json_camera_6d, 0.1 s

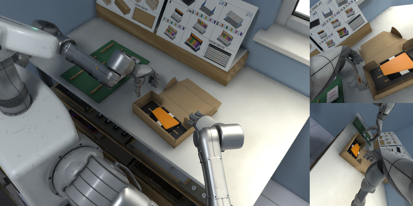R 189 126 1141, 23 42 88, -60 -65 46, 104, tips 7 -26 126, 25 129 124, 7 129 125, -12 129 121. L -34 -59 1310, 2 68 73, -71 53 -47, 72, tips 11 -7 134, 25 -94 135, 7 -95 136, -11 -95 132. Base. Camera 1854, 1 -64 -77
{"right": {"position": [0.189, 0.126, 1.141], "rotation": [-0.764, 0.637, -0.104, -0.604, -0.649, 0.462], "gripper": 0.104, "thumb": [0.007, -0.026, 0.126], "index": [0.025, 0.129, 0.124], "middle": [0.007, 0.129, 0.125], "ring": [-0.012, 0.129, 0.121]}, "left": {"position": [-0.034, -0.059, 1.310], "rotation": [0.705, 0.505, -0.497, -0.708, 0.525, -0.472], "gripper": 0.072, "thumb": [0.011, -0.007, 0.134], "index": [0.025, -0.094, 0.135], "middle": [0.007, -0.095, 0.136], "ring": [-0.011, -0.095, 0.132]}, "base": [0.000, 0.000, 0.000]}

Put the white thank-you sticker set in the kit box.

{"right": {"position": [0.189, 0.126, 1.141], "rotation": [-0.764, 0.637, -0.105, -0.604, -0.648, 0.463], "gripper": 0.104, "thumb": [0.007, -0.027, 0.125], "index": [0.025, 0.129, 0.124], "middle": [0.007, 0.129, 0.124], "ring": [-0.012, 0.129, 0.121]}, "left": {"position": [-0.071, -0.091, 1.337], "rotation": [0.729, 0.488, -0.480, -0.684, 0.551, -0.478], "gripper": 0.072, "thumb": [0.012, -0.007, 0.134], "index": [0.025, -0.094, 0.135], "middle": [0.007, -0.095, 0.136], "ring": [-0.011, -0.094, 0.132]}, "base": [0.000, 0.000, 0.000]}
